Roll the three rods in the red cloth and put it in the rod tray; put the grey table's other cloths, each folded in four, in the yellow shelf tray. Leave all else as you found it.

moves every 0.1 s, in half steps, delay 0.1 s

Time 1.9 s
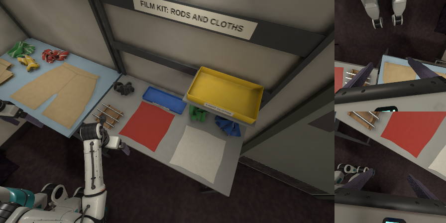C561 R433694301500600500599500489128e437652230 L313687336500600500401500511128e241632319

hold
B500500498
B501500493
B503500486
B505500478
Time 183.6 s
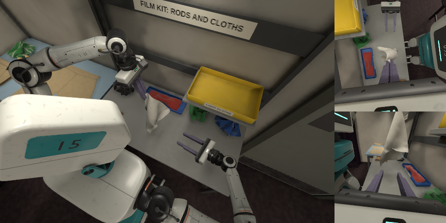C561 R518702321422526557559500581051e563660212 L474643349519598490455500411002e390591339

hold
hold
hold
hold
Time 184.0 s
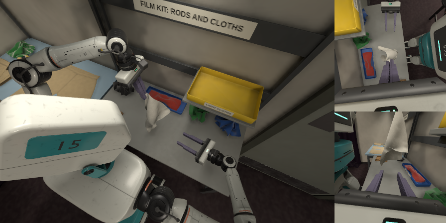C561 R518702321422526557559500581051e563660212 L474643349519598490455500411002e390591339

hold
hold
hold
hold
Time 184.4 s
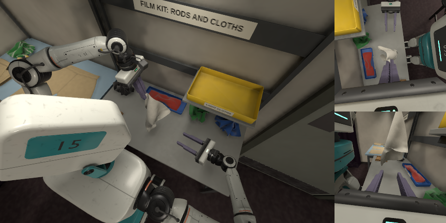C561 R518702321422526557559500581051e563660212 L474643349519598490455500411002e390591339

hold
hold
hold
hold
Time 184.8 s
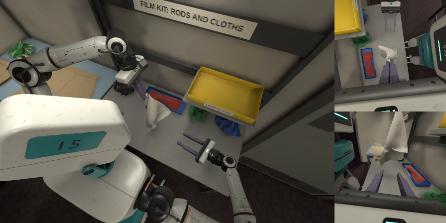C561 R518702321422526557559500581051e563660212 L474643349519598490455500411002e390591339

hold
hold
hold
hold
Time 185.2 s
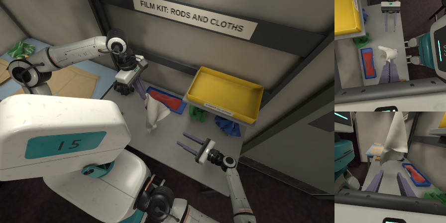C561 R518702321422526557559500581051e563660212 L474643349519598490455500411002e390591339

hold
hold
hold
hold
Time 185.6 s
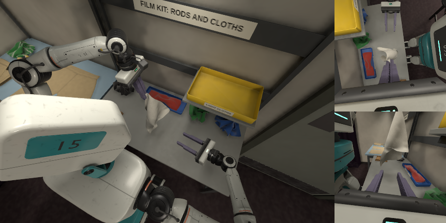C561 R518702321422526557559500581051e563660212 L474643349519598490455500411002e390591339

hold
hold
hold
hold
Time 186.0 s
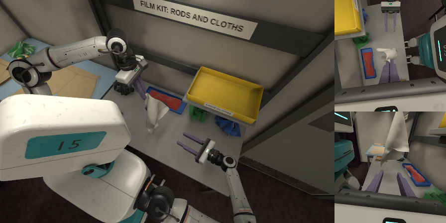C561 R518702321422526557559500581051e563660212 L474643349519598490455500411002e390591339

hold
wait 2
L500500500500502500500
L500500502500504502500
R498498500500498498500 L500502502502506502500
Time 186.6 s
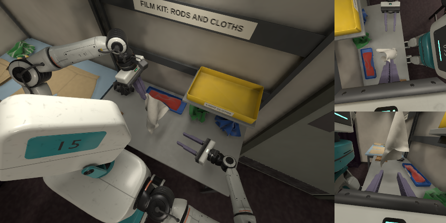C561 R518702321422526557559500581051e563660212 L474643349519598490454500411002e390591339

L502504502502506500500
R498496500 L500504502500508500500
R498496500498500498500 L501504504500512500500
R498496500 L501504504500514500500
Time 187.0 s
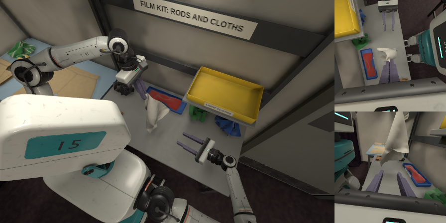C561 R517702321422527556559500581051e564660212 L474644350518598490449500414002e390592340

R496496501500500498500 L501504504500516500500
R496494503500500498500 L501506504502520500500
R496492503498498498500 L501510504502524502500
R495492503497498496500 L501510506502526502500
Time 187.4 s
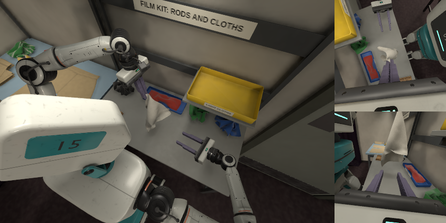C561 R517701322422529556558500581051e563660212 L475645350516598488438501422002e392594343

R495492503497498496500 L502510508500528502500
R495490503497498496500 L499510506500530502500
R492490502497498496500 L501512506502534502500
R492490502497498496500 L502512508502536500500e514510509
